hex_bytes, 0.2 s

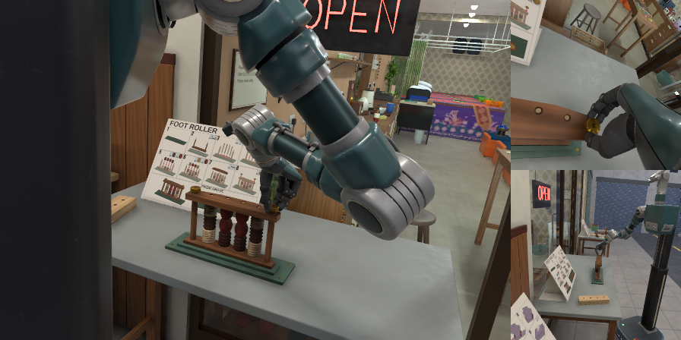R 73 330 844, -3 100 0, 73 2 68, 18, tips 13 30 124, 24 62 125, 6 64 125, -10 41 57, -21 41 52. Base. Camera 504, 3 28 96, 100 -9 0

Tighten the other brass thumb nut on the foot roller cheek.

80C8008027FE80FA49F6F800800800800800800800800800800800800800800800800800800
